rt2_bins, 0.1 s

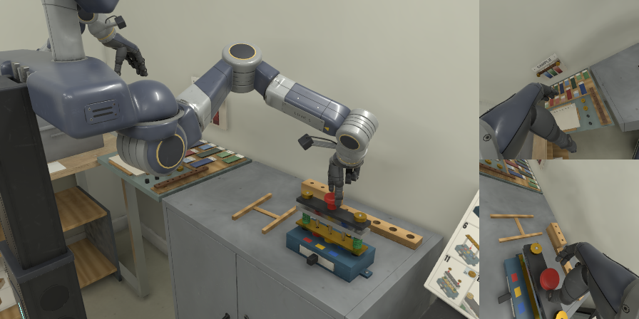R 503 -342 1075, 0 0 -100, 75 66 0, 60, tips 15 6 124, 24 82 126, 7 81 125, -10 40 66, -22 39 59. L 323 329 1303, 0 -1 -100, -97 -26 0, 96, tips 15 12 123, 21 -106 124, 4 -106 125, -13 -107 122, -28 -104 102. Base. Camera -253 -840 1555, 60 69 -40, 75 -67 -2

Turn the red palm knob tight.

0 126 132 128 128 128 128 135 128 128 128 128 128 128 128 128 128 128 128 128 128 128 128 128 128 128 128 128 128 0 128 128 128 128 128 128 128 128 128 128 128 128 128 128 128 128 128 128
